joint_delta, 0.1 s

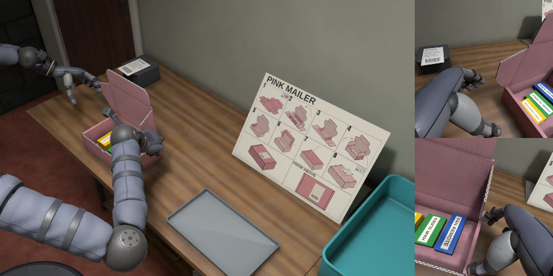R joints 50 52 -60 116 47 -62 70, 528 -139 880, -2 39 -92, 100 -2 -3, 84, tips 15 -3 124, 24 97 126, 6 96 125, -10 40 66, -21 39 59. L joints 70 68 -86 107 85 -25 44, 549 199 910, -1 -65 -76, -100 7 -4, 84, tips 15 2 124, 21 -96 125, 4 -96 125, -12 -97 122, -28 -97 106. Torso joints 656. Base. Camera 41 -922 1750, 52 53 -67, 71 -71 0

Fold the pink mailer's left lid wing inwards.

R493488495491484505505499t500500500i500500500m500500500r500500500l500500500 L513460498445538492462500t499499500i500501500m500500500r500500500l500500500 T499 B500500500
